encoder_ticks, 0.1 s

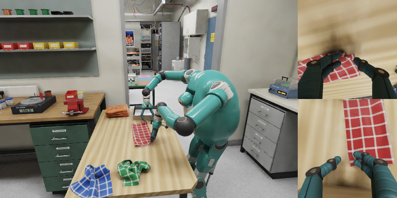R joints 67 72 -76 110 97 -52 43, 407 -187 44, 0 42 -91, 100 5 3, 30, tips 0 -24 146, 12 23 147, -12 23 147. L joints 65 47 -68 120 -126 87 157, 403 108 43, 26 -2 -97, 30 95 6, 29, tips 0 23 145, 12 -23 146, -12 -23 147. Torso joints 481. Base. Camera 526 1110 668, -10 -94 -32, -99 11 -2
2815,2865,1181,3303,3151,1458,2538,30,0,-24,146,12,23,147,-12,23,147,2791,2588,1273,3418,616,3042,3830,29,0,23,145,12,-23,146,-12,-23,147,481,0,0,2048

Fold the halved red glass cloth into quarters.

2860,2874,1166,3329,3144,1429,2555,30,0,-24,146,12,22,146,-12,22,147,2817,2602,1285,3423,674,3051,3772,30,0,24,145,12,-23,146,-12,-23,147,481,0,0,2048
